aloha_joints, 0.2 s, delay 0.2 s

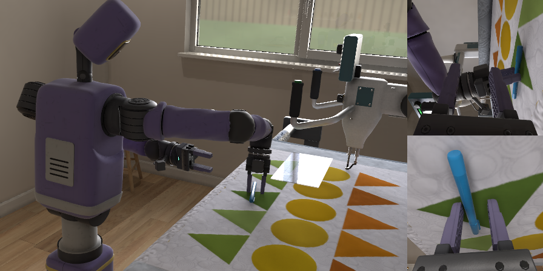R joints 98 73 -109 81 92 -89 -7, 308 -399 931, -24 -6 -97, 24 -97 0, 28. L joints 63 -4 -96 95 -33 -6 -8, 215 -281 1021, -7 -100 -1, 16 0 -99, 34. Torso joints 384. Camera -827 -713 1437, 88 38 -29, 41 -91 5
[1.098, -0.062, -1.668, 1.651, -0.579, -0.099, -0.132, 0.50, 1.709, 1.278, -1.904, 1.406, 1.602, -1.553, -0.120, 0.42, 0.384]

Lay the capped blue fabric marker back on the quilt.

[1.099, -0.062, -1.668, 1.651, -0.579, -0.099, -0.132, 0.50, 1.830, 1.267, -1.824, 1.395, 1.605, -1.752, -0.124, 0.42, 0.384]
